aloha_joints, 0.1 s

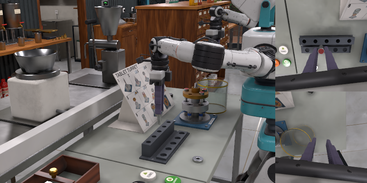R joints 119 73 -95 117 -72 106 -118, 359 -335 248, 0 0 -100, -26 -97 0, 35. L joints 121 67 -116 113 101 -88 52, 405 332 163, 0 1 -100, 15 -99 -1, 23. Torso joints 340. Base. Camera -76 1468 614, 43 -85 -29, -89 -45 -2
[2.117, 1.172, -2.031, 1.978, 1.765, -1.543, 0.902, 0.18, 2.077, 1.267, -1.659, 2.042, -1.248, 1.848, -2.067, 0.28, 0.340, 0.000, 0.000, 0.000]

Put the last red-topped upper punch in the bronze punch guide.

[2.117, 1.056, -1.992, 2.019, 1.832, -1.522, 1.155, 0.00, 2.075, 1.269, -1.660, 2.043, -1.250, 1.846, -2.068, 0.27, 0.341, 0.000, 0.000, 0.000]
